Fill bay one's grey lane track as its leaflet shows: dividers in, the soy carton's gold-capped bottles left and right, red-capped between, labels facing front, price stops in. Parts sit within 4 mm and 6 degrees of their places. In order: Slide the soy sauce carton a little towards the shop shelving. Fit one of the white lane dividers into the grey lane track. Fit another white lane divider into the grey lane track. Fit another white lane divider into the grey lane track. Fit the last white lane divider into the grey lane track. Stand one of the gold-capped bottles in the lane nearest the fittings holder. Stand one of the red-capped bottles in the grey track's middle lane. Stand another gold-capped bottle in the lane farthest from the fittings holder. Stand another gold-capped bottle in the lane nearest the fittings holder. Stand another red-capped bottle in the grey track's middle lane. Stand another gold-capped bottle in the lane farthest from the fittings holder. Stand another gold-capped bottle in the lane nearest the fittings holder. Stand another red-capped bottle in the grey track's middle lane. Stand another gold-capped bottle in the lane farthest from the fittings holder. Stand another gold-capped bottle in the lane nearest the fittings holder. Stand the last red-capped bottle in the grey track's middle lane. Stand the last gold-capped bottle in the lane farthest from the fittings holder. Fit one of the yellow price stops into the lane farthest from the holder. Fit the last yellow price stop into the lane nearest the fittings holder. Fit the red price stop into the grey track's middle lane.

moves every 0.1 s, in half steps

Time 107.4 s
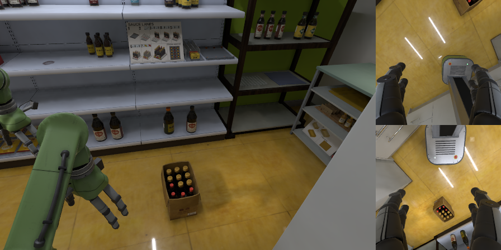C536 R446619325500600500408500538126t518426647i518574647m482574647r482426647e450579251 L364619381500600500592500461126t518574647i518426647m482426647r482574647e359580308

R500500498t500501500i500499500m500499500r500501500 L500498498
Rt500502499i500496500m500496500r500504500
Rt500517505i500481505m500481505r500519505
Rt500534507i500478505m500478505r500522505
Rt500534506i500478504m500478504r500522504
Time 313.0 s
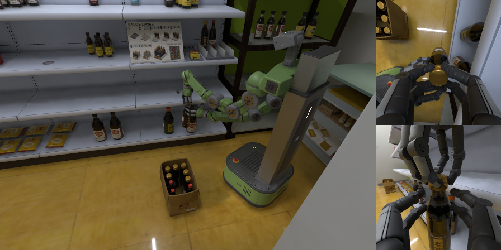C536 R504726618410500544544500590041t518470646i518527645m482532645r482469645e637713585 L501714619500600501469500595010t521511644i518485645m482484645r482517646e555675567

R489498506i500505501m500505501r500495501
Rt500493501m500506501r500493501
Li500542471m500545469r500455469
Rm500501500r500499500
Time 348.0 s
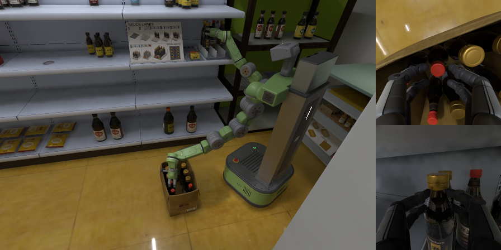C536 R541589719449499586586501551025t518480645i518521645m482534646r482468646e619641630 L481804485499600500509500600036t519526647i518474647m482474647r482526647e552715505

Rt500499500i500501500m500501500r500499500 Lt500495500i500505500m500506500r500495500
Rt500499500i500501500m500501500r500499500 Lt500495500i500505500m500506500r500495500
Rt500499500i500501500m500501500r500499500 Lt500495500i500505500m500506500r500495500
Rt500498500i500502500m500502500r500499500 Lt500495500i500501500m500506500r500495500
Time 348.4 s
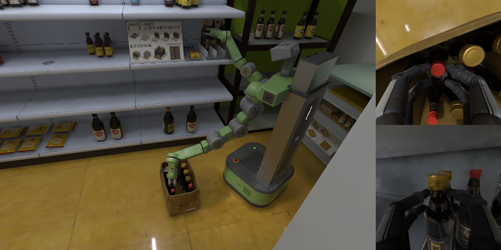C536 R541589719449499586586501551030t518477645i518523646m482536646r482465646e619641630 L481804485499600500509500600025t519520647i518479647m482480647r482521647e552715505

Rt500487500i500513500m500508500r500492500 Lt499500500m500506500r500495500
Rt500483500i500516500m500510500r500489500 Lm500506500r500495500
Rt500487501i500513501m500507500r500492500 Lt500501500m500506500r500495500
Rm500502500r500498500 Lm500506500r500495500
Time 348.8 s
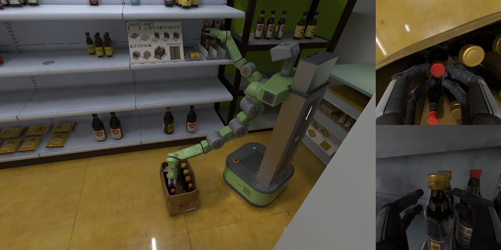C536 R541589719449499586586501551059t518462646i518537646m482544647r482456647e619641630 L481804485499600500509500600025t518520647i518478647m482488647r482514647e552715505

Rm500498500r500502500 Lm500506500r500495500
Ri500501500m500496500r500504500 Lm500506500r500495500
Ri500501500m500496500 Lr500495500
Rm500497500 Lr500494500
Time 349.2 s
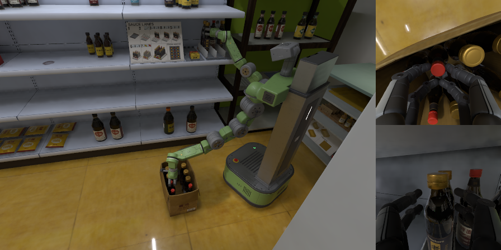C536 R541590719449500586586501551063t518460647i518539647m482542647r482458647e619641630 L481804485499600500509500600026t518520647i518478647m482494647r482510647e552715505

Lt500495498i500507498m500507497r500494497
Lt500486495i500519493m500519490r500483491
Lt500478491i500530486m500529481r500473483
Lt500477490i500533484m500531479r500471481
R508498494 Lm500531479r500470481
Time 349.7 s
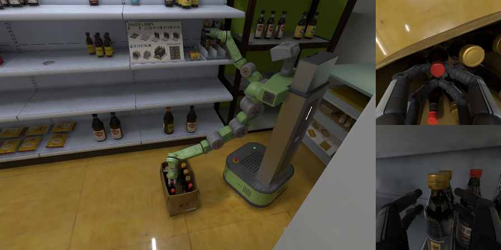C536 R541590719449500586586501551063t518460647i518540647m482540647r482459647e619641630 L481804485500600500509500600021t518517646i518480646m482496646r482506646e552715505

R513498484 Li500533484
R522496467 Lr500471482
R532496448
R542496429499500498500
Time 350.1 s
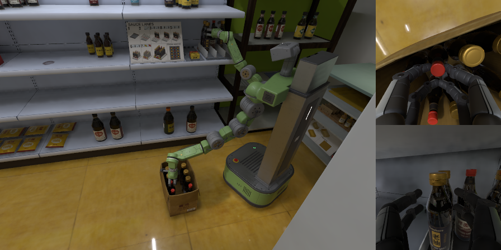C536 R544589714449499586586501551063t518460647i518540647m482540647r482459647e619646627 L481804485500600500509500600020t518517646i518480646m482497646r482506646e552715505

R545500413
R550502404
R551504398
R550504397
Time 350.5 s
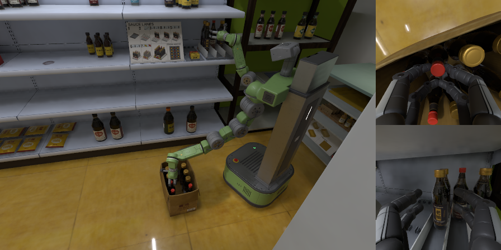C536 R553590695449500586586500551063t518460647i518540647m482540647r482459647e621656618 L481804485500600500509500600020t518517646i518480646m482497646r482506646e551715505

R550506397
R548510395
R544518396499500498500
R532538406499496498500
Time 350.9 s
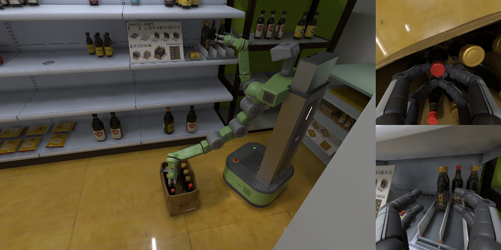C536 R563592673449499586586500551063t518460647i518540647m482540647r482459647e623664606 L481804485500600500509500600020t518517646i518480646m482497646r482506646e551715505

R515564418499494498500
R496584433500492500500 L501492502
R484596449498490501500 L500482500
R476602458497488500500 L500468500500500500500
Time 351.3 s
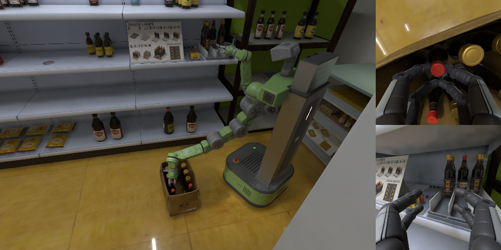C536 R564609655443499582582500557063t518460647i518540647m482540647r482459647e627681597 L482803486500600500509500600020t518517646i518480646m482497646r482506646e552715506

R475604461499488498500 L499454498
R477604462500488500500 L499438498
R474604462500486500500 L499418498
R474602462500488500500 L499400498
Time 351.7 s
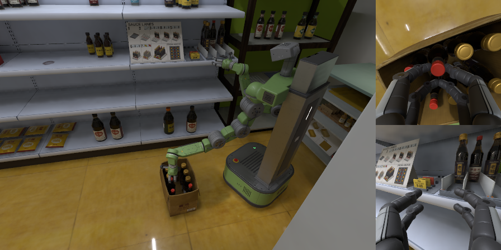C536 R558628648436499577577500564063t518460647i518540647m482540647r482459647e635698592 L482794485500600500509500600020t518517646i518480646m482497646r482506646e554713506

R475602461500488500500 L500388500
R477602462500488500500 L500382500
R474602462498486501500 L499378498
R474602462500488500500 L499378498
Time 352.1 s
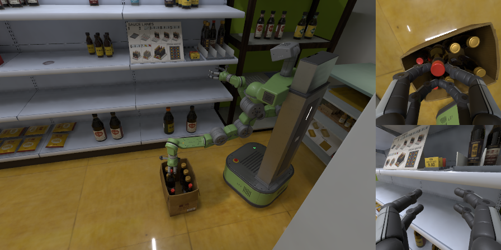C536 R551653638428500570570500572063t518460647i518540647m482540647r482459647e645712588 L482769485500600500509500600020t518517646i518480646m482497646r482506646e556706507

R475602461500488500500 L499378498
R475602461500488500500 L500380500
R475602461500488500500 L500380500
R475602464500488500500 L501380502502502499500
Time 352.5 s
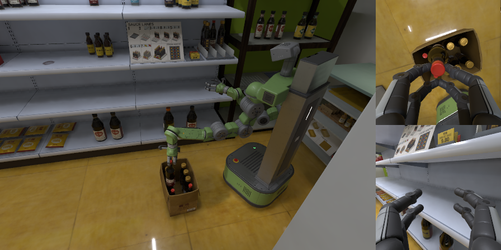C536 R545675629423500564564500577063t518460647i518540647m482540647r482459647e655722585 L481746485500600500509500600020t518517646i518480646m482497646r482506646e555694507

R475602464500488500500 L500380503502504499500
R475602461500488500500 L500406510500512500500
R475602461500488500500 L501448520500526500500
R474602462500488500500 L503480532500536500500
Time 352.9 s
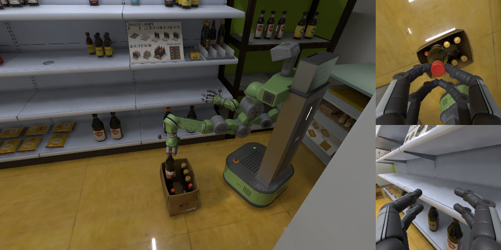C536 R539697621418500557557500582063t518460647i518540647m482540647r482459647e661728584 L481728488500600500519500598020t518517646i518480646m482497646r482506646e554684507

R472602460500488500500e509510498 L502492537500538500500e499516514
R475600461500488500500e507500496 L502492550501538502500e501516520
R475600461500488500500 L502492568501538502500
R472600463498490501500 L502492581501538502500
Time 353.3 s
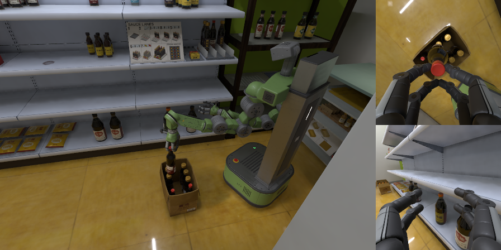C536 R533719613413500550550500587063t518460647i518540647m482540647r482459647e663730583 L481728498500600500546500589021t518517646i518481646m482497646r482506646e555686512

R469602466498490501500 L502494587500538500500
R462588479500490500500 L503492591500538500500
R452570498 L506492599503538500500
R454546510500496500500 L506492604503538500500
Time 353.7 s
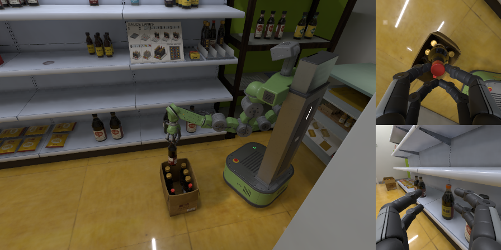C536 R525737608411500545545500589063t518460647i518540647m482540647r482459647e657733582 L482729515501600499567500575020t518517646i518481647m482497646r482506646e556687520

R466526512 L507492606501538502500
R482510510 L509494605501540502500
L510494603503538500500
R501498502 L513494604503538500500
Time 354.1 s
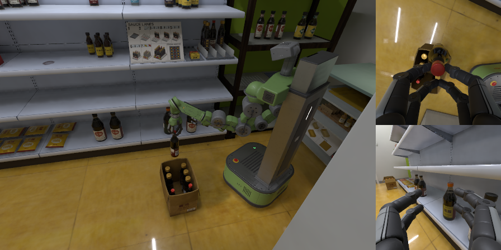C536 R519743610410500544544500590063t518460647i518540647m482540647r482459647e652733583 L483729538500600499585500552020t518517646i518481647m482497646r482506646e556687529

L514492602501538502500
L519494601501538502500
L519494601503538500500
L520494600503538500500
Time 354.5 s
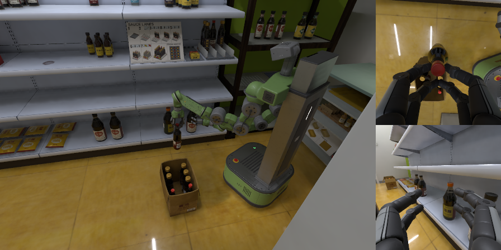C536 R519743610410500544544500590063t518460647i518540647m482540647r482459647e652733583 L486729563500600499597500523020t518517646i518481647m482497646r482506646e556687538

L523494600503538500500
L528494599503538500500
L528494599503538500500
L528494596503536500500
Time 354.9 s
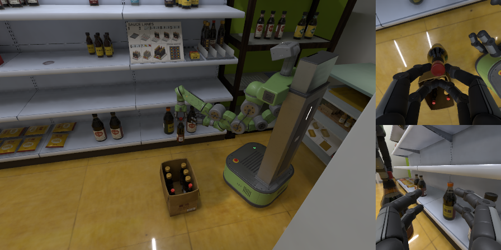C536 R519743610410500544544500590063t518460647i518540647m482540647r482459647e652733583 L491730584501600499600499494020t518517646i518481646m482497646r482506646e556686548

Re498498501 L528494594503532500500e498506548
L529492588503526503500e499504545
L526492582503518503500
L524492573503510500500
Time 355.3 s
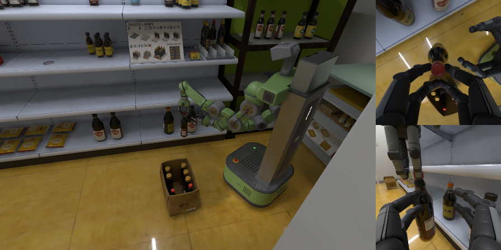C536 R519742610410500544544500590063t518460647i518540647m482540647r482459647e652732583 L497730603500600499597500475020t518517646i518481646m482497646r482506646e556686558

L521492563
L519490552
L515490540
L511490529
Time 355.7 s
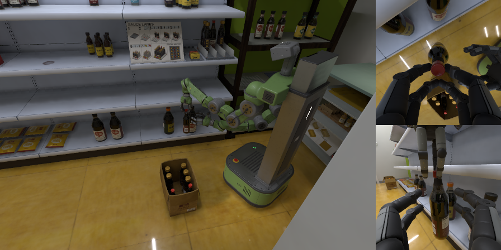C536 R519743610410500544544500590063t518460647i518540647m482540647r482459647e652732583 L500730614501600499596499473020t518517646i518481647m482497646r482506646e556683564

L508492522
L506492513
L504492507
hold
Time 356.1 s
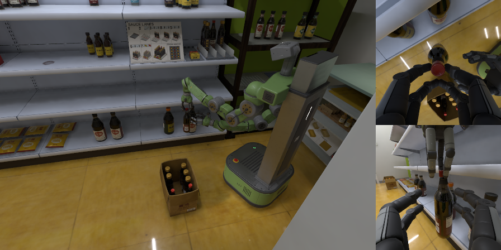C536 R519743610410500544544500590063t518460647i518540647m482540647r482459647e652732583 L501730619500600499596499474020t518517646i518481647m482497646r482506646e556682566

L503492500
L503492500503500500500
hold
hold
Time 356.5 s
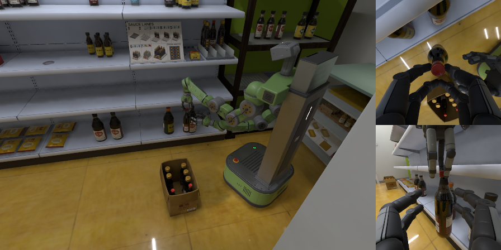C536 R519743610410500544544500590063t518460647i518540647m482540647r482459647e652732583 L502730619500600500596500474020t518517646i518481646m482497646r482506646e556682566

hold
hold
hold
R500496500
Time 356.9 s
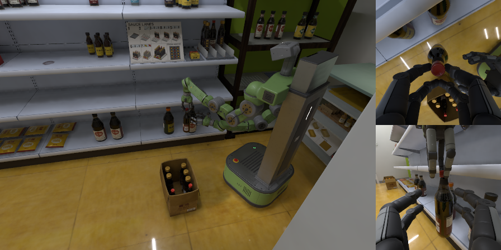C536 R519743610410500544544500590063t518460647i518540647m482540647r482459647e652732583 L502730619500600500596500474020t518517646i518481646m482497646r482506646e556682566

hold
hold
hold
hold
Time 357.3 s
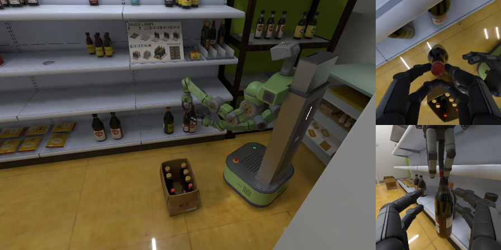C536 R519742610410500544544500590063t518460647i518540647m482540647r482459647e651732583 L502730619500600500596500474020t518517646i518481646m482497646r482506646e556682566

hold
L502490499501506502500
L502490499501516502500
L503492500502530499500
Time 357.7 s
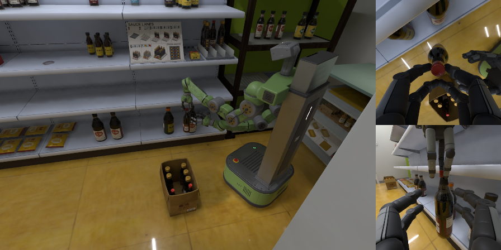C536 R519742610410500544544500590063t518460647i518540647m482540647r482459647e651732583 L501730619500600500595500468020t518517646i518481647m482497646r482506646e556683566

L503492500502546499500
L502492499501562502500
L502492499501576502500
L503492500500590500500
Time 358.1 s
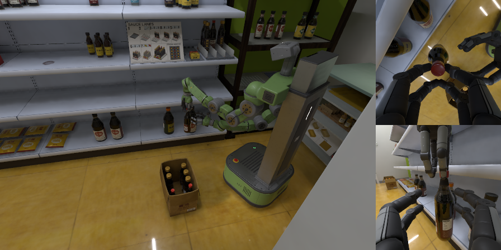C536 R519742610410500544544500590063t518460647i518540647m482540647r482459647e651732583 L502730619500600500578500437020t518517646i518481647m482497646r482506646e556685566

Re498498501 L502492499500598500500e492520506
L503492500502600499500
L502492499502600499500
L502490499502602499500e497502503
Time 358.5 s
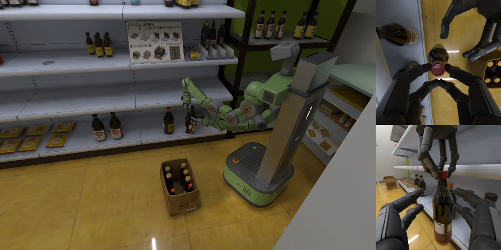C536 R519742610410500544544500590063t518460647i518540647m482540647r482459647e651732583 L502730619500600500508500400020t518517646i518481647m482497646r482506646e555689567

L502492499500602500500e498496501
L503492500500602500500e498496501
L503492500500602500500e498498501
L503492500500602500500e498494501
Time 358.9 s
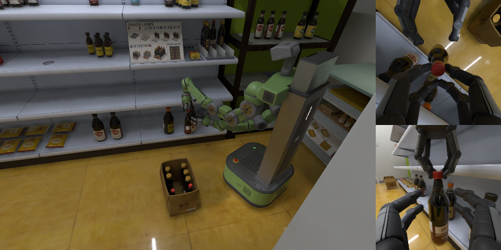C536 R519742610410500544544500590063t518460647i518540647m482540647r482459647e651732583 L502730619500600500437500422020t518517646i518481647m482497646r482506646e555689567

L502492499499600498500e498492501
L503492500499602498500e498494501
L503492500500600500500e498494501
L502492499500594500500e500496500
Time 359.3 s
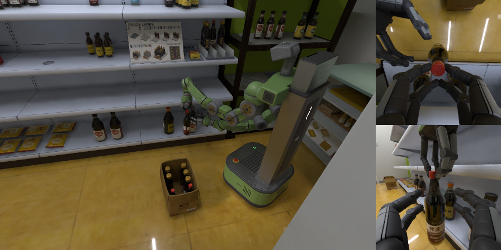C536 R519742610410500544544500590063t518460647i518540647m482540647r482459647e651732583 L502730619501600500403501477020t518517646i518481646m482497646r482506646e555689567

L502492499500584500500e498496501
L502492499500570500500e498498501
L503492500500554500500e500498503
L503492500498538501500e501496502
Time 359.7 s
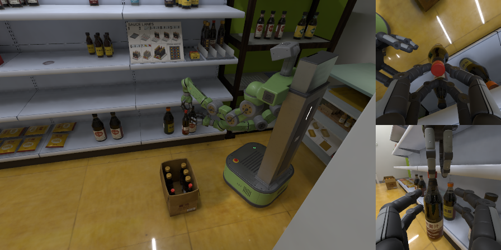C536 R519742610410500544544500590063t518460647i518540647m482540647r482459647e651732583 L502731619501600500407501537020t518517646i518481647m482497646r482506646e555689567

L502490499498524501500
hold
hold
L503492500498500501500
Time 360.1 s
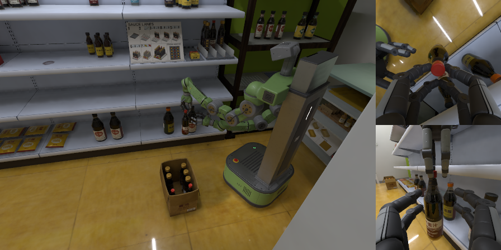C536 R519742610410500544544500590063t518460647i518540647m482540647r482459647e651732583 L501730619501600500412501547020t518517646i518481647m482497646r482506646e555689567

hold
hold
hold
hold
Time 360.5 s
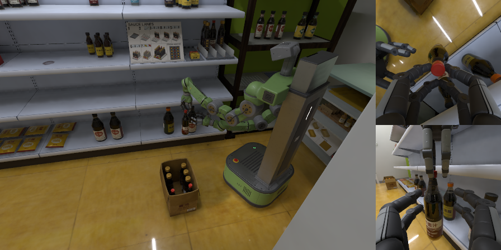C536 R519742610410500544544500590063t518460647i518540647m482540647r482459647e651732583 L502730619501600500412501547020t518517646i518481647m482497646r482506646e555689567

hold
L503492497
hold
hold
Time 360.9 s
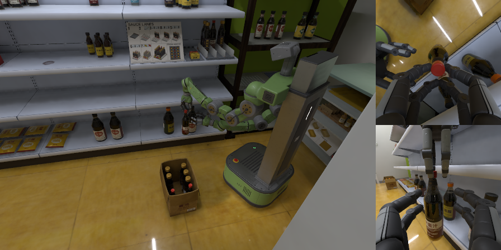C536 R519742610410500544544500590063t518460647i518540647m482540647r482459647e651732583 L502730619501600500412501547020t518517646i518481647m482497646r482506646e555689567

hold
hold
hold
R497504500t500496500i500504500m500503500r500497500 L503490500498498501500
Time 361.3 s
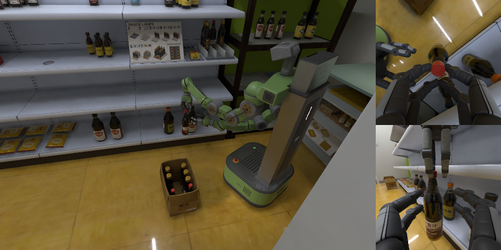C536 R519742610410500544544500590063t518460647i518540647m482540647r482459647e651732583 L502730619501600500412501547020t518517646i518481647m482497646r482506646e555689567

R494514499t500492500i500508500m500508500r500493500 L503490500498494501500
R487530497r500493500
R480544498m500505500
R473552496
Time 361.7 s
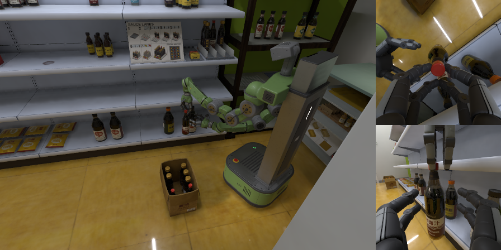C536 R515749610410500544544500590078t518453647i518547647m482547647r482453647e647732583 L502730619500600499411501545020t518517646i518481646m482497646r482506646e555689567

R472556497500502500500 L502492499500500500500
R468544503
R464528509
R463512515
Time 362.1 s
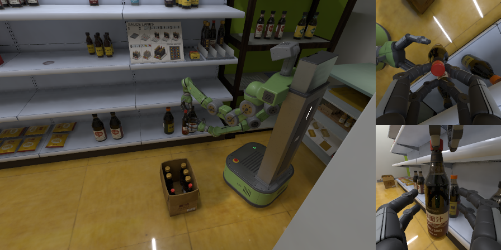C536 R509758610411500545545500589079t518453647i518547647m482548647r482453647e635727583 L502730619501600500411501545020t518517646i518481647m482497646r482506646e555689567

R463504518
R469498516
R479496509
R491498505
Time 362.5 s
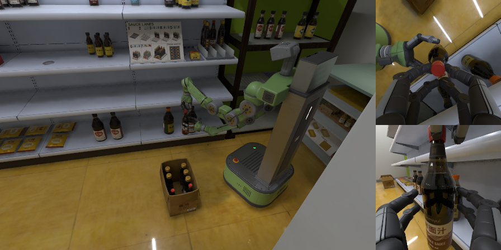C536 R501759614411500545545500589079t518453647i518547647m482548647r482453647e624720584 L502730619501600500411501545020t518517646i518481647m482497646r482506646e555689567

hold
hold
hold
Rt500506500i500495500m500494500r500506500
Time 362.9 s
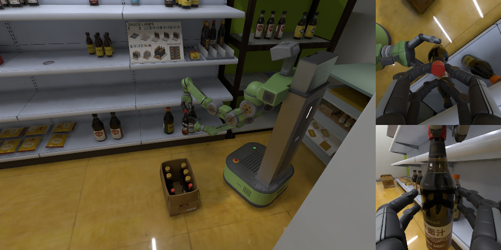C536 R501760614411500545545500589079t518453647i518547647m482548647r482453647e623719584 L502730619501600500411501545020t518517646i518481647m482497646r482506646e555689567

Rt500512500i500489500m500489500r500511500
Rt500512500i500488500m500488500r500512500
Rt500510500i500489500m500489500r500511500
Rt500509499i500486498m500486498r500514498
